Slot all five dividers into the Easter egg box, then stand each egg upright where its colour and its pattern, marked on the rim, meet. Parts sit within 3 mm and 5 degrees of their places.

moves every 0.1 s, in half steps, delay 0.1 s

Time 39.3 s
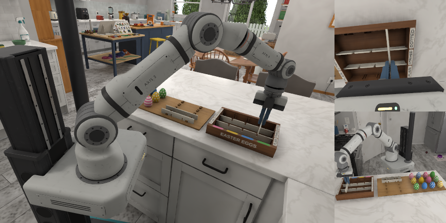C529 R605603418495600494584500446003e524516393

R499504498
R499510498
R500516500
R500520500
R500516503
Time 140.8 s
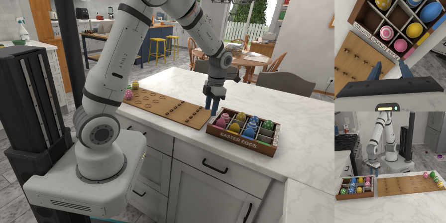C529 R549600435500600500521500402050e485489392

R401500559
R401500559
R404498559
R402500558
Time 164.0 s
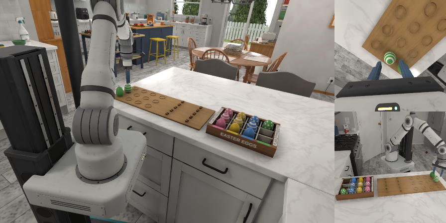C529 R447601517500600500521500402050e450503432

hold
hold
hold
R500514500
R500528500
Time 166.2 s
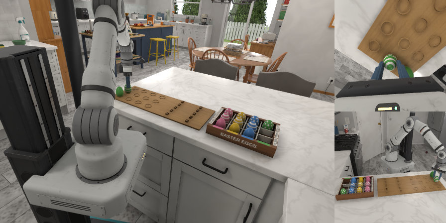C529 R447609517500600500521500402036e450506435

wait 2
R500484500
R505466496
R523454484
R545454470
R572468456
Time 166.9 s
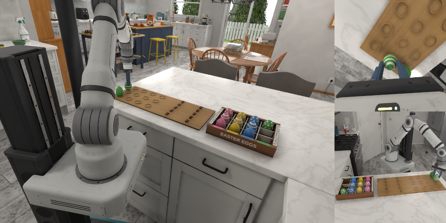C529 R450603515500600500521500402036e452502430

R589482444
R597492438
R598492437
R597492438
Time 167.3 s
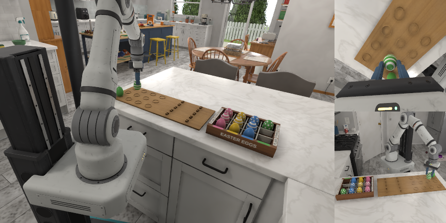C529 R468599504500600500521500402036e459496421

R597492438
R597494438
R598494437
R597492438
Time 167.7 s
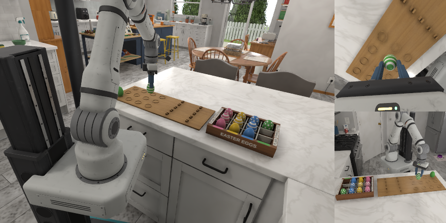C529 R488598491500600500521500402036e466492413

R597492438
R597492438
R598494439
R598494439
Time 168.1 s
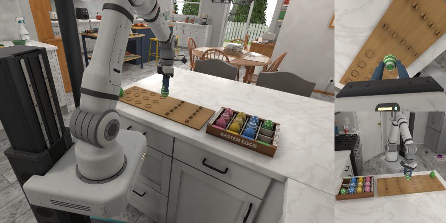C529 R508596479500600500521500402036e472490406

R597494438
R597492438
R597492438
R598492439
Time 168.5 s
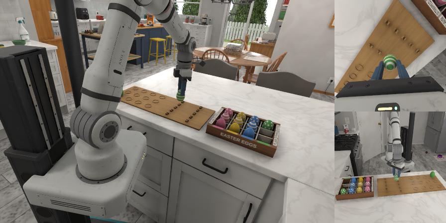C529 R528595466500600500521500402036e479490402

R598492439
R598494439
R597494438
R598494439
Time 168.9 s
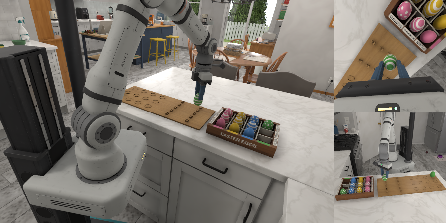C529 R548594454500600500521500402036e487492398

R598492439
R597494438
R597494438
R597494438
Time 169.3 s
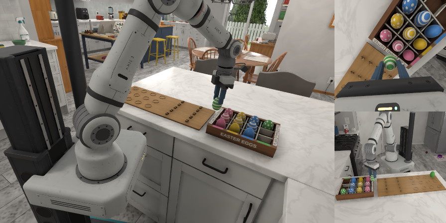C529 R568592441500600500522500402036e497496396

R598496439
R598496439
R598498439
R596498441
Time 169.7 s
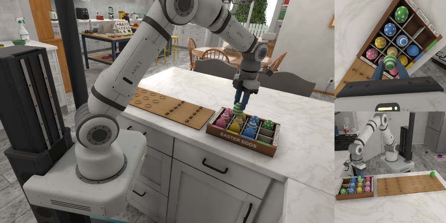C529 R588592428500600500521500402036e509503393

R592500442
R581500448
R568500457
R547500472
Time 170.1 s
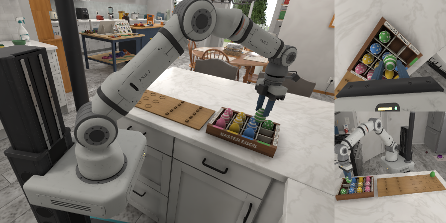C529 R606592417500600500522500402036e521512390

R529500481
R512498490
hold
hold
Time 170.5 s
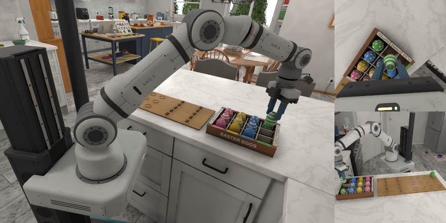C529 R612592413500600500522500402036e524514389

hold
hold
R500516503
R500534503
R500554503
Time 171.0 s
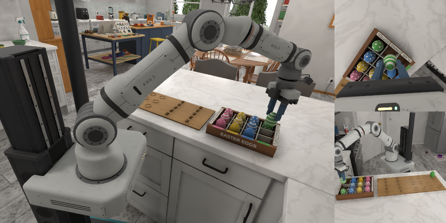C529 R612595414500600500521500402036e524515389

R500562503
R498556501
R500542500
R500526500
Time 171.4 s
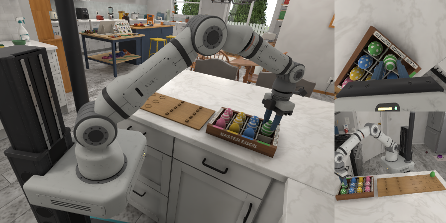C529 R612606414500600500521500402036e527518390

R499518498
R500510500
R500506500500500500514
hold
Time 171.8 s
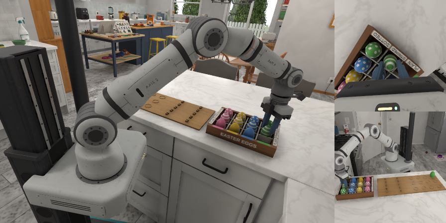C529 R612609414500600500521500402039e527519390

hold
hold
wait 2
R500478500
R496460501
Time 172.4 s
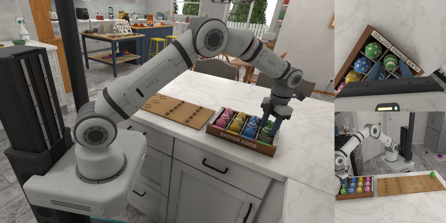C529 R612609414500600500521500402050e527518390

R478454511
R454466523
R429482536
R411492546
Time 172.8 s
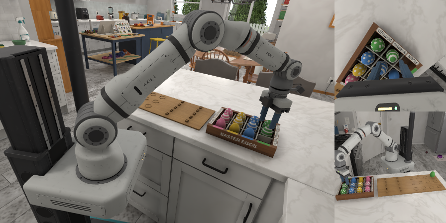C529 R606601417500600500521500402050e520511391

R399498550
R396498553
R394500551
R396500553
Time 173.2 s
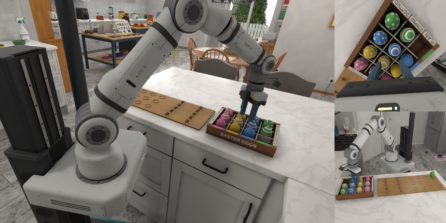C529 R583601429501600500521500402050e506501394

R396500553
R396498553
R396498553
R397500552
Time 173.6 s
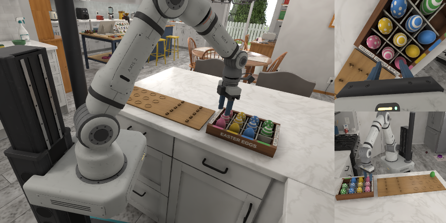C529 R564601438501600500521500402050e494494396

R397500552
R397500552
R396498553
R396500553
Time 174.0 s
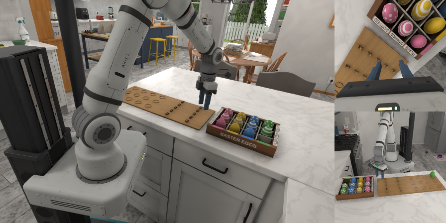C529 R543601449501600500521500402050e483490398

R396500553
R397500552
R399498553
R397500554
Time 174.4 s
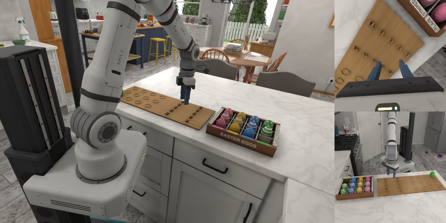C529 R519601461501600500521500402050e474488399

R397500554
R397498554
R397498552
R397500552
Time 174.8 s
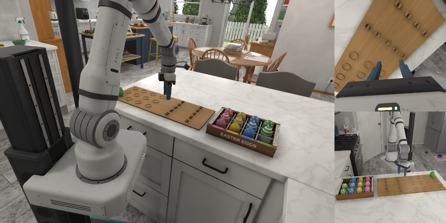C529 R500601471501600500521500402050e466488402

R397500554
R397500554
R397500554
R397500554
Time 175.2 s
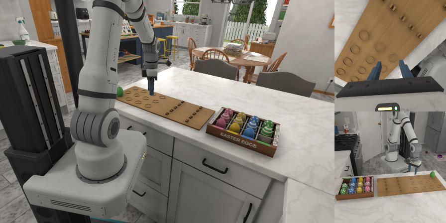C529 R479601481501600500521500402050e460489407

R397500554
R397500554
R399500553
R401498553
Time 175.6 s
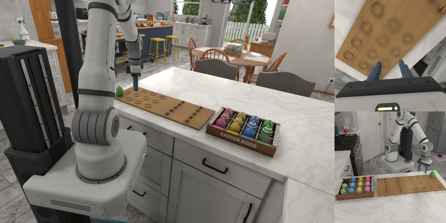C529 R457601492500600500521500402050e453492415

R413498546
R430500538
R451500525
R469500516
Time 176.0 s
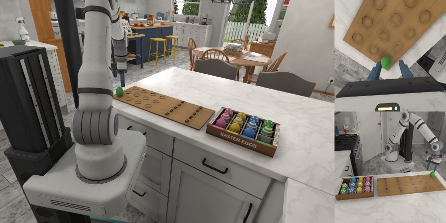C529 R441601501500600500521500402050e447495421

R484500508
hold
hold
hold
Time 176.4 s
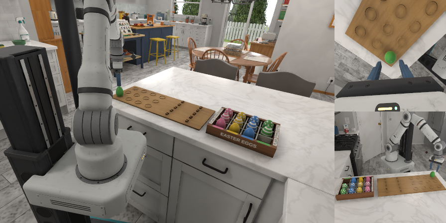C529 R438601502500600500521500402050e446496421

hold
R503514500
R503530500
R502538499
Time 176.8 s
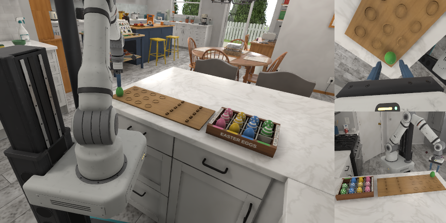C529 R438604502500600500521500402050e446497423

R502536499
R502526499
R500518500
hold
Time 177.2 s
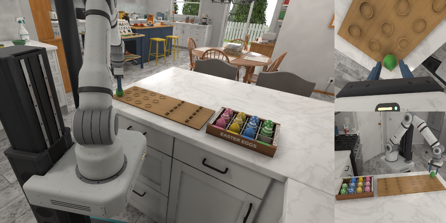C529 R438609502500600500521500402050e446498425

hold
hold
R502500499500500500484
hold
hold
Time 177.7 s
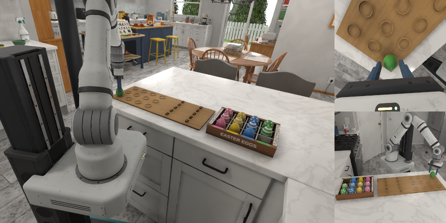C529 R438610502500600500521500402042e446498425

hold
hold
hold
hold
R500500500500500500497
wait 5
R500482500
R504466499
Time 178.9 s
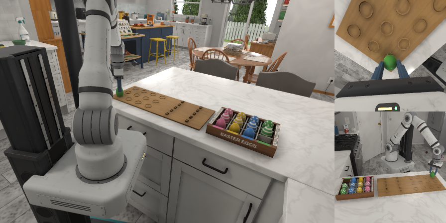C529 R438609502500600500521500402036e446498425

R523454486
R547456472
R572466456
R589480444
